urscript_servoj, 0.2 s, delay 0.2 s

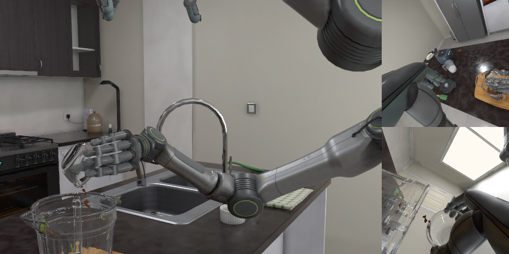R joints 44 39 81 106 -57 -130, 829 -286 298, 92 38 -6, -37 92 14, 80, tips 19 11 148, 25 110 150, 5 107 149, -15 105 145, -33 106 130. L joints 117 1 42 11 -116 32, 704 -93 585, 0 0 -100, -100 0 0, 114, tips 18 13 147, 25 -124 148, 5 -124 149, -15 -125 145, -33 -123 122. Torso joints 732. Camera 776 503 466, -22 -97 -11, -98 22 0
servoj([0.7691, 0.6748, 1.4164, 1.8567, -1.0019, -2.2727]) # right
rq_move(77) # right
set_thumb([0.019, 0.011, 0.148]) # right
set_index([0.025, 0.110, 0.150]) # right
set_middle([0.005, 0.107, 0.149]) # right
set_ring([-0.015, 0.105, 0.145]) # right
set_little([-0.033, 0.106, 0.130]) # right
servoj([2.0410, 0.0232, 0.7260, 0.1952, -2.0300, 0.5499]) # left
rq_move(0) # left
set_thumb([0.018, 0.013, 0.147]) # left
set_index([0.025, -0.124, 0.148]) # left
set_middle([0.005, -0.124, 0.149]) # left
set_ring([-0.015, -0.125, 0.145]) # left
set_little([-0.033, -0.123, 0.122]) # left
set_torso([0.732])

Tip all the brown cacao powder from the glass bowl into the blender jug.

servoj([0.7420, 0.6590, 1.3159, 2.1660, -1.0348, -2.7182]) # right
rq_move(110) # right
set_thumb([0.019, 0.030, 0.146]) # right
set_index([0.025, 0.104, 0.150]) # right
set_middle([0.005, 0.097, 0.148]) # right
servoj([2.0404, 0.0232, 0.7277, 0.1949, -2.0312, 0.5497]) # left
